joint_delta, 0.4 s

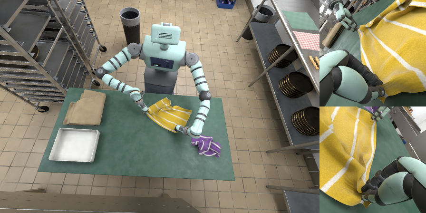R joints 77 60 -77 120 64 -53 57, 482 -69 36, 5 5 -100, 67 74 7, 0, tips 12 33 105, 19 41 105, 4 43 105. L joints 73 45 -50 50 147 -108 -58, 592 214 36, -2 -7 -100, 29 95 -8, 0, tips 12 -30 104, 17 -41 105, 4 -39 105. Torso joints 184. Base. Camera 944 49 1147, -43 -1 -90, -15 99 7

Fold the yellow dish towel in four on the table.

R527523500515551512456500t503522491i497487494m500493497 L482550508601496538555500t503481492i500513494m500505497 B500500500
